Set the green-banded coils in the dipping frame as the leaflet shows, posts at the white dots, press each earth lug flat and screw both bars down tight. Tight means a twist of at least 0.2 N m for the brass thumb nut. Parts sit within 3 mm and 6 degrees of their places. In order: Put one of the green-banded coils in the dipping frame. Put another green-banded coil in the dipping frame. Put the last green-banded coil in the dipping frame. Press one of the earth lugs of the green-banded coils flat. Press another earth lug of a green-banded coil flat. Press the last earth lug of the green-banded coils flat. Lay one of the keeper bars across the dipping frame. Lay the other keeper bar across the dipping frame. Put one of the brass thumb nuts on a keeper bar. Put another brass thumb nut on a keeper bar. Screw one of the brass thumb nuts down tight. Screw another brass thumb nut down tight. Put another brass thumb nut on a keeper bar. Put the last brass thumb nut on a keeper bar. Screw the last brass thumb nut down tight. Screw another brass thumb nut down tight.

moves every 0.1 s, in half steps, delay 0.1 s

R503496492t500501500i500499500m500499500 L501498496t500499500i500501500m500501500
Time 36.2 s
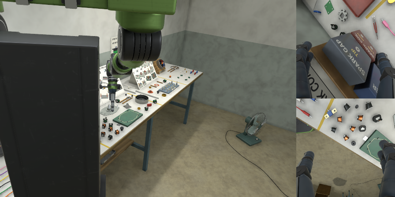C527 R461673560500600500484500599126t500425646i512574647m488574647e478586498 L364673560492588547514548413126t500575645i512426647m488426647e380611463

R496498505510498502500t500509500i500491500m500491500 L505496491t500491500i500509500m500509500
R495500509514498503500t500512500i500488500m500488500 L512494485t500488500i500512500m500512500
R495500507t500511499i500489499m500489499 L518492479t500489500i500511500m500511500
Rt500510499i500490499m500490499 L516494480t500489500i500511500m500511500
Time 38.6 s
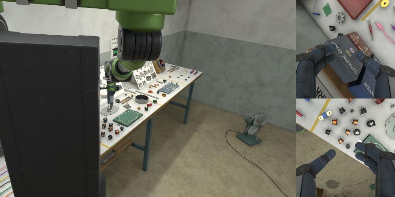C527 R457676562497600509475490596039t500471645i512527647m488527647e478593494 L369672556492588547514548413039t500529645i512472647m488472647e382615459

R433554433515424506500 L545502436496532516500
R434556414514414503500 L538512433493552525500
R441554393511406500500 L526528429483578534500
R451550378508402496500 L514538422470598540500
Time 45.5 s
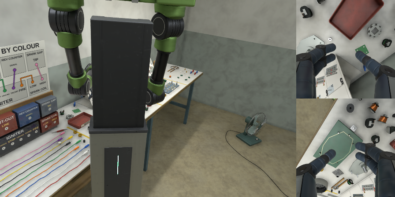C527 R478690593496600504403498475039t500471645i512527647m488527647e521635522 L406690610500600500400500492039t500529645i512472647m488472647e421631525

R501506498e499506502 L501506498e500506504
R500520500e499522502 L500520500e500520504
R500540500e499538502 L500540500e500538504
R500554500e499550502 L501552498e499550502
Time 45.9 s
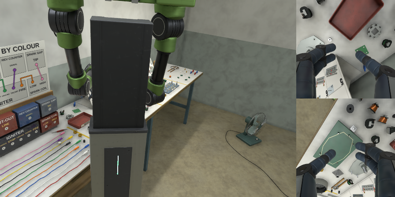C527 R478692593496600504403498475039t500471645i512527647m488527647e521637522 L406692610500600500400500492039t500529645i512472647m488472647e420633525

R501556498e499556502 L501556498e499556502
R501548498e499554502 L501548498e499554502
R501530498 L501532498
hold
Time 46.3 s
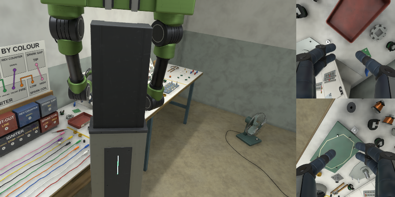C527 R478699593496600504403498475039t500471645i512527647m488527647e521644522 L406699610500600500400500492039t500529645i512472647m488472647e420640525

hold
hold
hold
hold
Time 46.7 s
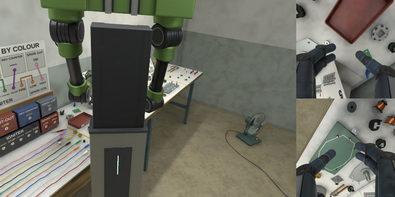C527 R478701593496600504403498475039t500471645i512527647m488527647e521646522 L406701610500600500400500492039t500529645i512472647m488472647e420642525

R501500498 L487500500
R499500497 L470500501
R487502500500498500500 L439504503
R469504503498494499500 L412506506
R437508509499490497500 L383512510
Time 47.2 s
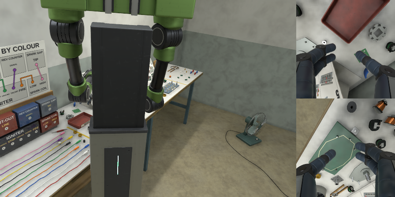C527 R478701593496600504403498475039t500471645i512527647m488527647e521646523 L402701610500600500400500492039t500529645i512472647m488472647e420642525

R407512514497484497500 L363518513
R380520519497480497500 L350526512
R363528524495478496500 L350530512
R366532522497478497500 L364530511
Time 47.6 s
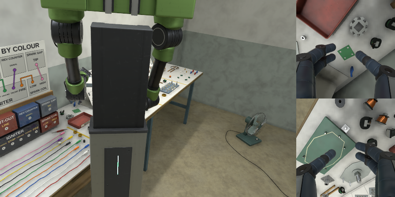C527 R466703595498600503405499468039t500471645i512527647m488527647e513644529 L383704612501600500400501492039t500529645i512472647m488472647e414641529

R380532517497480497500 L386528509
R410526511498484499500 L419520504
R438518507498488499500 L448512502
R467510503 L475504499
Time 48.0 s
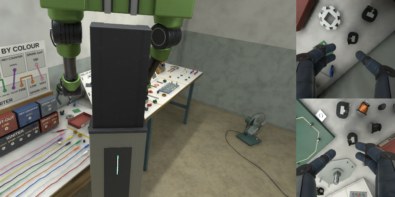C527 R446709599500600501409501458039t500471645i512527647m488527647e498638538 L363709614501600500400501492039t500529645i512472647m488472647e407638534

hold
hold
hold
hold
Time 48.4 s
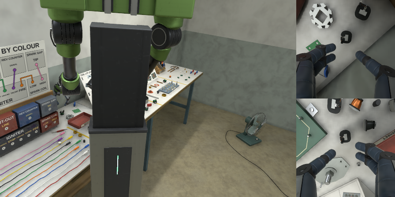C527 R442710599500600500410500456039t500471645i512527647m488527647e494636540 L360710614500600500400500492039t500529645i512472647m488472647e406637535

hold
hold
R503500499 L503498499
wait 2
L502498501
hold
R503498499
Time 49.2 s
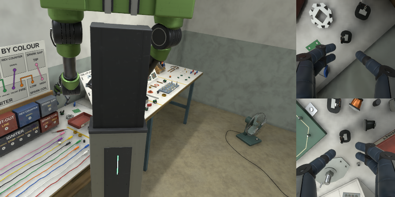C527 R442710599500600500410500456039t500471645i512527647m488527647e494636541 L360710614500600500400500492039t500529645i512472647m488472647e406637535

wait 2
R504506495 L504504495
R505514491 L504512489
R507528486 L504526482
R511538483499498502500 L504536478
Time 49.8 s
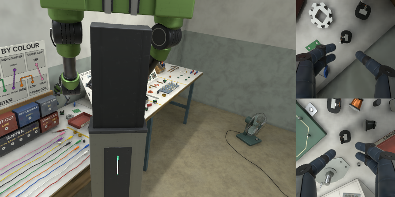C527 R442711599500600500410500456039t500471645i512527647m488527647e494636540 L360711614500600500400500492039t500529645i512472647m488472647e406637536

R511546483 L504546478
R508550484 L503550480500502500500
R507548488 L504548484
R505546491 L502546490
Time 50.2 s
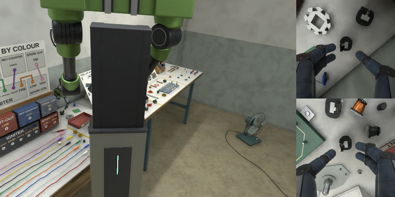C527 R443718597500600500411500455039t500471645i512527647m488527647e494637540 L360717611500600500400500492039t500529645i512472647m488472647e406638534

R504538495 L502538494
R503532497 L503532497
R503522497 L503522497
R501514498 L503514497
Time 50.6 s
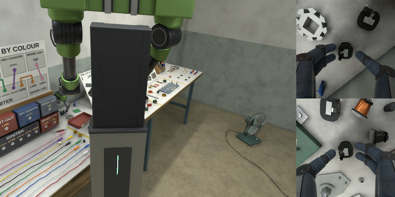C527 R444724596500600500411500455039t500471645i512527647m488527647e493636541 L360724610500600500400500492039t500529645i512472647m488472647e405637535

hold
R501502498
hold
hold
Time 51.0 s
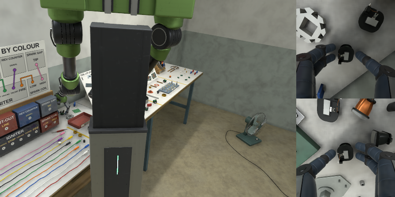C527 R443726596500600500411500455039t500471645i512527647m488527647e492635541 L360726610500600500400500492039t500529645i512472647m488472647e405637536

hold
Rt500508500i500491500m500491500 Lt500492500i500508500m500508500
Rt500501500i500499500m500499500 Lt500498500i500502500m500502500
Rt500505499i500495499m500495499 Lt500494498i500505499m500505499
Rt500505500i500495500m500495500 Lt500495500i500505500m500505500
Rt500504500i500495500m500495500 Lt500496500
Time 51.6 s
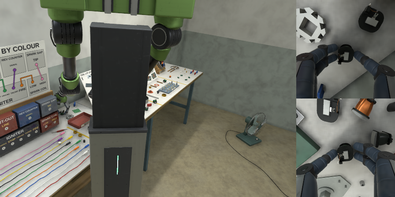C527 R443726596500600500411499455031t500475645i512524647m488524647e492635541 L360726610500600500400500492031t500524645i512476646m488476646e405637536

Rt500504500i500496500m500496500 Lt500497501i500504500m500504500
Rt500504500i500496500m500496500 L503498499t500499500i500501500m500501500
R503498499t500503499i500497499m500497499 Lt500494497i500504498m500504498
R503492499t500507497i500494498m500494498 L503492499t500489495i500508497m500508497
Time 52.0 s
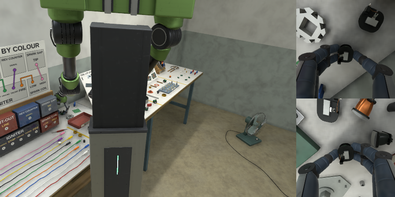C527 R444727596500600500411500455021t500480645i512519647m488519647e492635541 L360726610500600500400500492024t500521646i512480647m488480647e405637536

R503484499t500511496i500491497m500491497 L503482499t500489496i500508497m500508497
R503466499m500492497 L503462499i500508498m500508498
R503450499i500491497m500491497 L503444499
R503432499t500509497 L503426499i500508498
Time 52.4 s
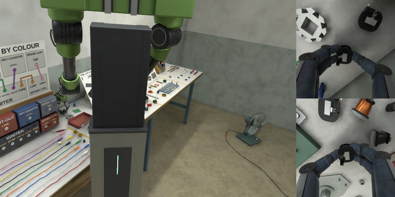C527 R444725596500600500411499455016t500483644i512516646m488516646e493636541 L360724610500600500400500492016t500516643i512483645m488483645e406637535

R503426497 L501420496t500492498
R503430499 L501430496
R503446497 L501450496
R503466499 L503470499t500491497i500508498m500508498
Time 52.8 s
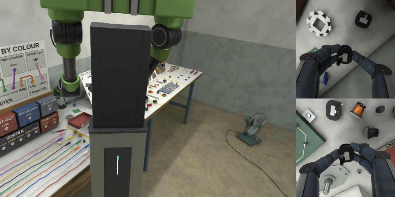C527 R444713596499600500411499455015t500483644i512516646m488516646e497638538 L360712610500600500400500492016t500516644i512483646m488484646e407639531

hold
hold
hold
hold
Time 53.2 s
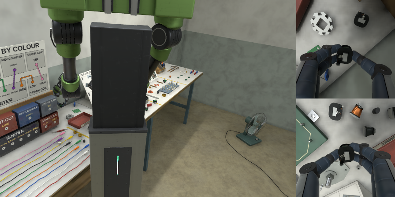C527 R444710596500600500411500455015t500483644i512516646m488516646e497638538 L360710610500600500400500492016t500516644i512484646m488484646e407639531

R506482502502498501500 L510496497500488500500
R511464506504496501500 L521492495502474501500
R518434515508494501500 L541488492502450501500
R524406522512490502500 L560484488504428501500
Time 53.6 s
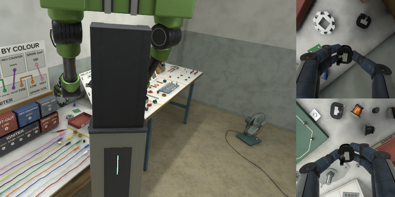C527 R444707597499600501411500454015t500483644i512516646m488516646e498638537 L362710610500600501401500485016t500516644i512484646m488484646e407639531

R531376531516488504500 L578480484504404500500
R536356535518486504500 L589476484507388498500
R539344538518486503500 L594474494515384495500
R541338539519484501500 L591474508526384495500
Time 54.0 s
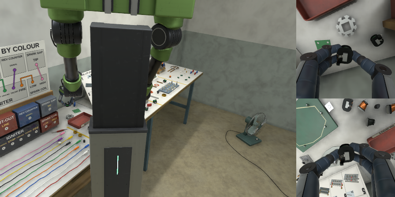C527 R448689602497600509414502448015t500483644i512516646m488516646e503641535 L373707608500600504420502440016t500516644i512484646m488484646e410639533

R541336539521484501500 L586476526538388489500t500492498m500507498
R540338541521484501500 L585480536548386486500
R537348537519486501500 L584484533549384478500
R534364534517488500500 L586486521542380473500t500492497i500507498m500506498
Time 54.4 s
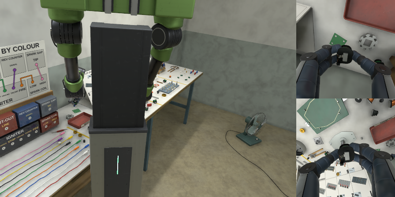C527 R454664608494598519419506441015t500483644i512516646m488516646e505641535 L387704613496597524469522407016t500517645i512484646m488484646e412639532

R529392526513490500500 L588488503529376464500t500493497i500506498m500505498
R522422517511494500500 L594490484514374458500t500494498i500505498
R514454509506496500500 L600490461495376456500t500495498m500504498
L603492440481380454500t500494498i500506498
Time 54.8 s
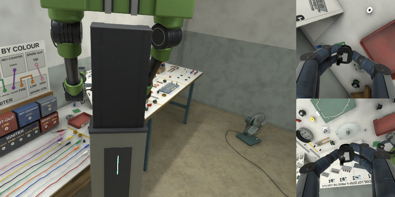C527 R458647613493597525422510438015t500483644i512516646m488516646e503640538 L400702614492593535536536414016t500517644i512483646m488484646e414642525

L600492426470394461500t500493498m500506499
L591492423468412467500t500492497i500508497m500507498
L572494437472434477500t500491497
R501498498 L550494459482454485500t500492497
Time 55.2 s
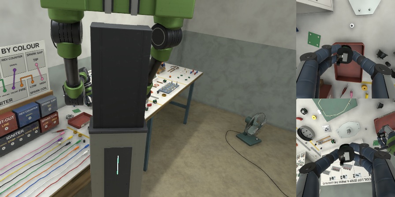C527 R459646613493596526423511438015t500483644i512516646m488516646e503640538 L415701604495598518582514444016t500517644i512484646m488484646e416644519

L530496477i500507498m500506498
L514496490498486495500
Lt500493498
L503500497
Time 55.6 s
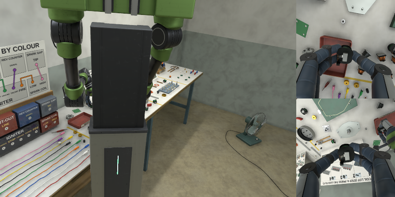C527 R458646613493596526423511438015t500483644i512516646m488516646e503640538 L419701600498599512590507457016t500516644i512484646m488484646e417645515

hold
hold
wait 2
Lt500494498i500506498m500505499 B498497500
B492490500
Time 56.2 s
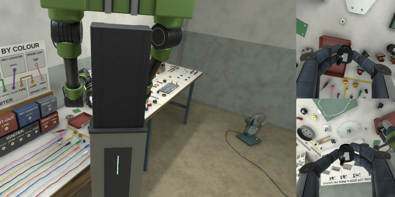C527 R458646613493596526423511438015t500483644i512516646m488516646e503640538 L420701600498599512590506458016t500517644i512484646m488484646e417645515

B483479500
Li500505498 B473469500
B466460500
Lt500495498m500504498 B461454499
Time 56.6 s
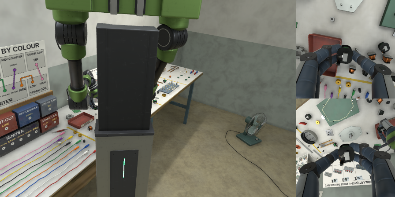C527 R471646606493596526423511438015t500483644i512516646m488516646e516640530 L432701592499599512590506458016t500517644i512483646m488484646e430645506

B459451499
B459451500
Lt500493497i500506498m500506498 B462454500
Lt500491497i500508498m500507498 B466460500
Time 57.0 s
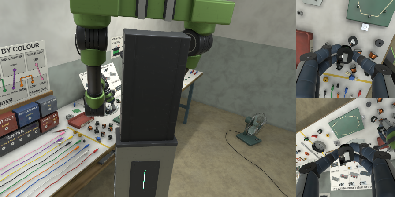C527 R493645593493596526423511438015t500483644i512516646m488516646e533640520 L454701580498599512590507457016t500517644i512484646m488484646e448645497

Lt500490497 B473468500
Lm500508498 B481477500
Lt500491497i500508497 B490488500
Lt500492497m500507498 B499495500
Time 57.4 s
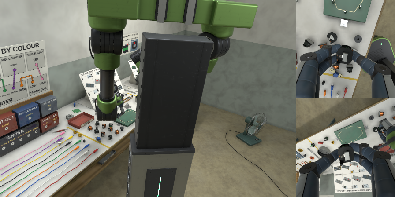C527 R507645585492596526422511438015t500483644i512516646m488516646e550640510 L468701571498599512590507457015t500516644i512484646m488484646e464645487

Lt500494498i500507498m500506498 B508494500
Li500506498m500505498 B516488500
Lt500494498 B523481500
Lt500495498 B529475500
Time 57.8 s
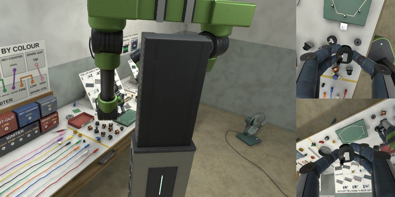C527 R507646589493596526423512438015t500483644i512516646m488516646e552640514 L468701576499599512590506458016t500516644i512484646m488484646e466645490

Li500505498 B535470499
Lt500494498i500506498 B541465499
Lt500493498 B546461500
Lt500492497i500507498m500506498 B550458501
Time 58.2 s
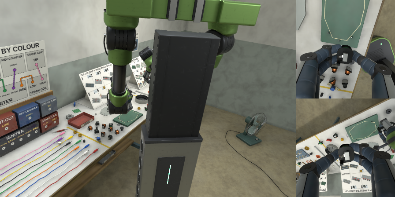C527 R521646610493596526422511438015t500483644i512516646m488516646e565640535 L482701596498599512590507457016t500517644i512484646m488484646e479645512

B552456500
B554454499
B555453500
B556453500
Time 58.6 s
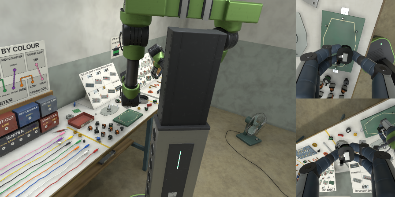C527 R534646632493596526422511438015t500483644i512516646m488516646e576640553 L495701618499599512590506457016t500516644i512484646m488484646e490645530

B555454500
B553455499
B549458500
B545461500
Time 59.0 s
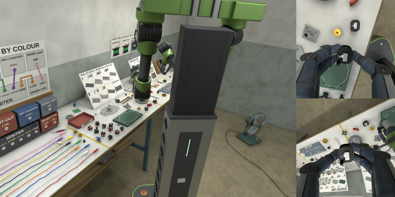C527 R549646657493596526422511438015t500483644i512516646m488516646e591640579 L511701644498599512590507457016t500516644i512484646m488484646e506645555

B541466500
B536470500
B529475500
B522481500
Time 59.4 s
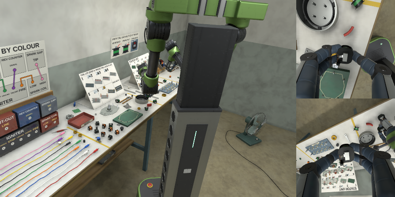C527 R561646675493596526422511438015t500483644i512516646m488516646e603640598 L522701662498599512590507457016t500516644i512484646m488484646e517645575

B515487500
B508493500
B504496500
B507495500
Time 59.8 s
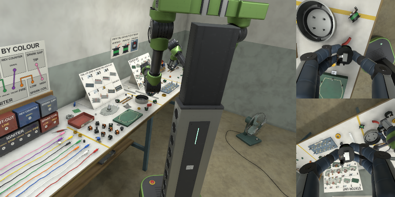C527 R565646682493596526422511438015t500483644i512516646m488516646e608640606 L526701668498599512590507457016t500516644i512484646m488484646e522645582

B514489500
B522482500
B529475499
B536470499
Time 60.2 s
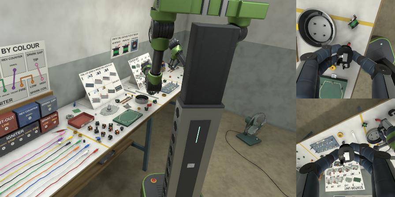C527 R569645690493596526422511438015t500483644i512516646m488516646e614640615 L530701676499599512590506457016t500516644i512484646m488484646e528645592

B541466499
B546462500
B550459500
B553457500
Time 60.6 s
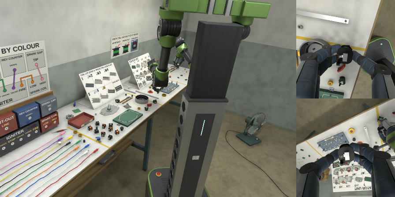C527 R580646708493596526422511438015t500483644i512516646m488516646e623640630 L542701695498599512590507457016t500516644i512484646m488484646e537645607

B554455499
B555453499
B556453499
B555454499
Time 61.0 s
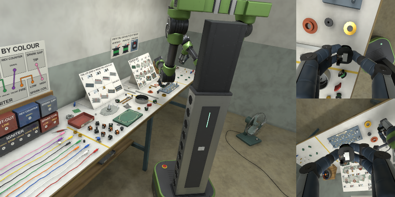C527 R596646734493596526422511438015t500483644i512516646m488516646e637640655 L557701720499599512590506457016t500516644i512484646m488484646e552645632

B553456499
B550458499
B546462500
B541466500
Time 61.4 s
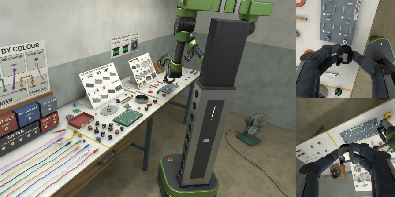C527 R611646758493596526422511438015t500483644i512516646m488516646e653640680 L572701745498599512590507457016t500516644i512484646m488484646e567645657

B536471500
B530475499
B523481499
B515487500
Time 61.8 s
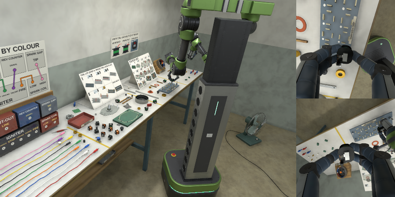C527 R621646774493596526422511438015t500483644i512516646m488516646e663640697 L582701761498599512590507457016t500516644i512484646m488484646e577645674

B508494500
B506502500
B512514500
Ri500491496 B520524500
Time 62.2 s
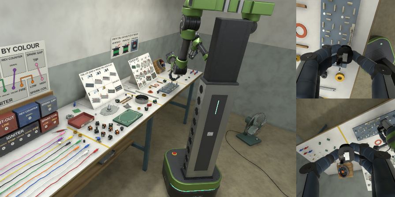C527 R622645777493596526422511438015t500483644i512516646m488516646e665640702 L583701764498599512590507457016t500516644i512484646m488484646e579645679

B524529500
B521525500
B512514500
hold
